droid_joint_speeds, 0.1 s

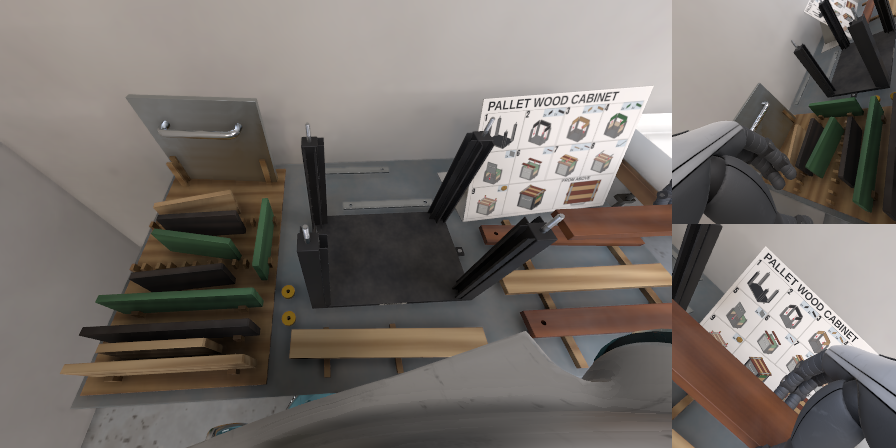R joints 143 135 -94 110 80 -89 -14, 241 -623 233, 0 0 -100, 98 -22 0, 47, tips 16 15 124, 24 77 125, 7 77 125. L joints 56 100 -28 103 125 -77 -41, 402 437 341, 1 0 -100, -64 77 0, 37, tips 15 -21 124, 24 -73 126, 6 -73 125. Torso joints 240. Base. Head -16 56. Camera 165 -20 554, 54 -15 -82, -27 -96 0

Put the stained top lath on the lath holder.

[0.15, 0.40, -0.53, -0.18, -0.26, 0.46, -0.47, 0.66, 0.000, 0.000, 0.000, 0.000, 0.000, 0.000, 0.000, 0.000, 0.000, -0.01, 0.01, -0.06, 0.02, 0.00, 0.05, -0.03, 0.61, 0.000, 0.000, 0.000, 0.000, 0.000, 0.000, 0.000, 0.000, 0.000, 0.015, 0.000, 0.000, 0.00, 0.00, 0.00]
